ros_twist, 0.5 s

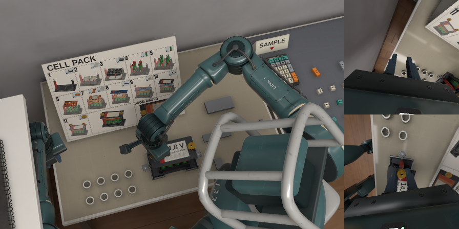R 382 26 908, 0 0 -100, 100 -7 0, 22. L 568 273 918, 0 0 -100, -20 -98 0, 26. Base. Camera 11 309 2144, 32 -31 -90, -67 -74 2

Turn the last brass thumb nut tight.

right_twist: {linear: {x: 0.000, y: 0.000, z: 0.000}, angular: {x: 0.01, y: 0.00, z: -2.02}}
right_gripper: {position: 0.000}
left_twist: {linear: {x: 0.000, y: 0.000, z: 0.000}, angular: {x: 0.00, y: 0.00, z: 0.00}}
left_gripper: {position: 0.026}
cmd_vel: {linear: {x: 0.000, y: 0.000}, angular: {z: 0.000}}
